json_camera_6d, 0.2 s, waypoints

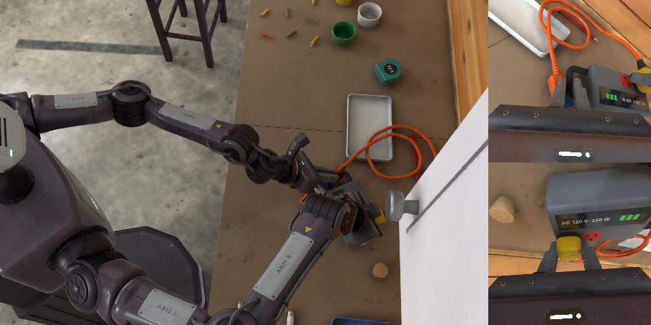R 306 134 1118, 57 13 81, -37 -84 40, 35. L 219 33 1200, 84 11 53, 34 65 -68, 12. Camera 2073, -5 -41 -91
{"right": {"position": [0.306, 0.134, 1.118], "rotation": [-0.730, 0.531, 0.430, -0.372, -0.837, 0.402], "gripper": 0.035}, "left": {"position": [0.219, 0.033, 1.200], "rotation": [0.421, -0.750, -0.510, 0.340, 0.652, -0.678], "gripper": 0.012}}

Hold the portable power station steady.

{"right": {"position": [0.305, 0.132, 1.115], "rotation": [-0.738, 0.530, 0.417, -0.376, -0.836, 0.399], "gripper": 0.000}, "left": {"position": [0.219, 0.032, 1.202], "rotation": [0.424, -0.744, -0.516, 0.333, 0.658, -0.676], "gripper": 0.000}}
